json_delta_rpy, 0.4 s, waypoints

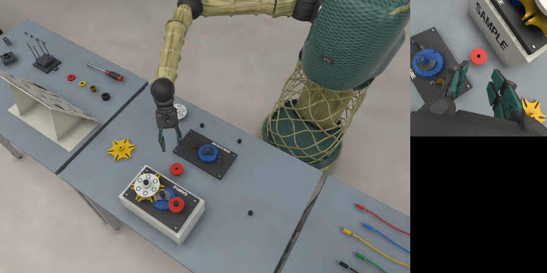R 926 -267 112, 30 36 -88, 76 -65 -1, 50. Camera 1325 259 1173, -41 -35 -84, -65 76 0

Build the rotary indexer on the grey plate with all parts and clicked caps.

{"arm": {"position": {"x": 55.4, "y": -79.5, "z": -11.1}, "rotation": {"roll": 0.1, "pitch": -0.4, "yaw": -25.6}}}
